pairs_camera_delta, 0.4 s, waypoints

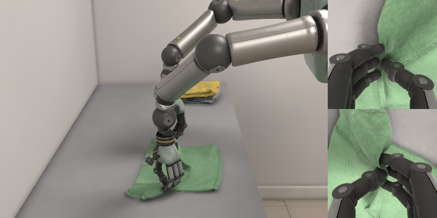R 38 96 1794, 5 94 34, 94 -16 31, 0, tips 0 -4 142, 23 2 144, 0 13 148, -23 2 144. L 11 246 1517, 4 94 33, -75 -19 64, 0, tips 0 6 143, 23 -6 145, 0 -12 147, -23 -7 145. Base. Camera 763, -3 -94 -33

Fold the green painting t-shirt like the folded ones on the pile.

R: position x=+0 y=+0 z=+0 rotation rx=+0.0 ry=-0.1 rz=+0.1 thumb thumb_x=+0 thumb_y=+6 thumb_z=-3 index index_x=+0 index_y=+0 index_z=+0 middle middle_x=+0 middle_y=-11 middle_z=-4 ring ring_x=+0 ring_y=-1 ring_z=+0 | L: position x=+0 y=-4 z=-1 grip=+12 thumb thumb_x=+0 thumb_y=+10 thumb_z=+2 index index_x=+0 index_y=-8 index_z=+1 middle middle_x=+0 middle_y=-3 middle_z=+0 ring ring_x=+0 ring_y=-7 ring_z=+1 | base forward=+0 left=+0 turn_left=+0.0
